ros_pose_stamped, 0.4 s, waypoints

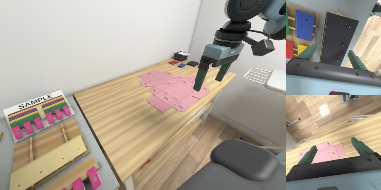R 369 -398 273, 0 0 -100, 0 100 0, 110. L 366 436 103, 0 0 -100, -98 -18 0, 99. Base. Camera 206 -42 467, 68 -39 -62, -50 -87 0
right_pose: {position: {x: 0.3695, y: -0.3979, z: 0.2733}, orientation: {x: 0.000, y: 1.000, z: 0.000, w: 0.001}}
right_gripper: {position: 0.1100}
left_pose: {position: {x: 0.3657, y: 0.4364, z: 0.1033}, orientation: {x: 0.768, y: -0.640, z: 0.001, w: 0.001}}
left_gripper: {position: 0.0995}
base: {forward: 0.0000, left: 0.0000, turn_left: 0.000}

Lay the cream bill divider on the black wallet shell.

right_pose: {position: {x: 0.3701, y: -0.3982, z: 0.2729}, orientation: {x: 0.000, y: 1.000, z: 0.000, w: 0.000}}
left_pose: {position: {x: 0.4472, y: 0.3001, z: 0.1133}, orientation: {x: 0.768, y: -0.640, z: 0.000, w: 0.001}}
base: {forward: 0.0001, left: 0.0000, turn_left: 0.000}
